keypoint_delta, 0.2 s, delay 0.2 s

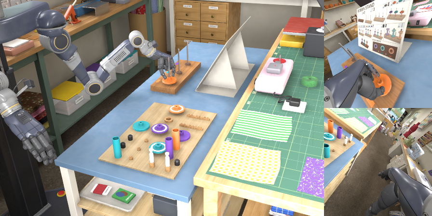R -402 636 918, 0 100 0, 85 0 -53, 96, tips 15 -12 123, 21 106 124, 4 106 125, -13 107 122, -28 104 102. L -4 737 1666, 20 95 -26, -82 1 -57, 18, tips 15 -24 124, 15 -70 126, 6 -43 74, -10 -40 65, -22 -39 59. Base. Camera 808, -2 48 88, 100 5 0

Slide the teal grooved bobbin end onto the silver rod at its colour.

R500500500 L499418495503501503496501497t500500500i500500500m500500501r500500501l500500500 B500500500
